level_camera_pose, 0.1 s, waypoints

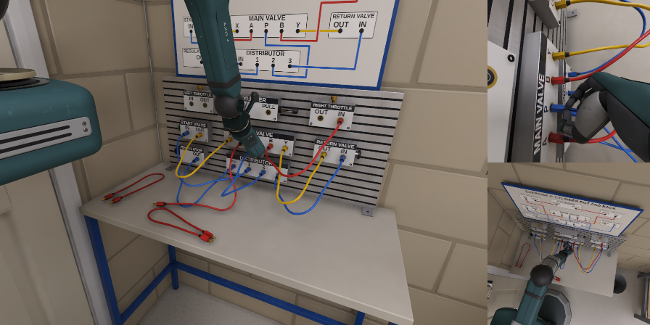R 35 300 820, -4 47 88, 59 72 -36, 1, tips 17 34 107, 19 56 109, 6 44 67. Camera 466, 1 39 92, 100 -2 0
R509575455496547588559572464001t500500500i500500500m500500500

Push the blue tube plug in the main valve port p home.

R510575457496547588559573464000t504520487i505478484m500500496
